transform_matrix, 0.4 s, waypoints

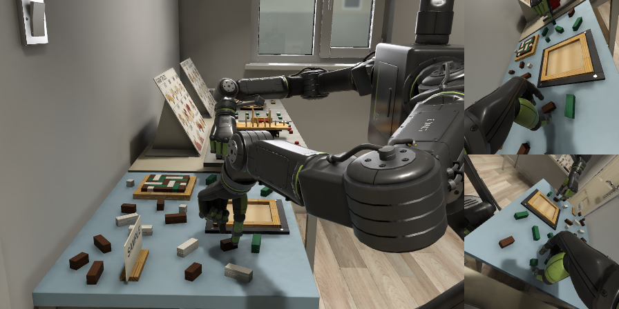R 451 -266 45, -1 0 -100, -9 100 0, 19, tips 15 23 125, 15 71 125, 6 43 74, -10 40 66, -22 39 60. L 405 151 35, 0 0 -100, -58 82 0, 21, tips 15 -22 125, 15 -71 125, 6 -44 74, -10 -40 66, -22 -39 60. Base. Camera 318 912 419, 10 -95 -28, -99 -11 1
right matrix: -0.996 -0.086 -0.006 0.451 -0.086 0.996 0.003 -0.266 0.005 0.004 -1.000 0.045; gripper: 0.019; thumb: 0.015 0.023 0.125; index: 0.015 0.071 0.125; middle: 0.006 0.043 0.074; ring: -0.010 0.040 0.066; little: -0.022 0.039 0.060
left matrix: -0.818 -0.575 -0.001 0.405 -0.575 0.818 0.000 0.151 0.001 0.000 -1.000 0.035; gripper: 0.021; thumb: 0.015 -0.022 0.125; index: 0.015 -0.071 0.125; middle: 0.006 -0.044 0.074; ring: -0.010 -0.040 0.066; little: -0.022 -0.039 0.060
base: 0.000 0.000 0.000

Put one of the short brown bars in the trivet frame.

right little: -0.021 0.039 0.060
left matrix: -0.818 -0.575 0.000 0.404 -0.575 0.818 -0.001 0.151 0.001 -0.001 -1.000 0.011; gripper: 0.020; index: 0.015 -0.072 0.125; middle: 0.006 -0.044 0.075; ring: -0.010 -0.041 0.066; little: -0.021 -0.039 0.059
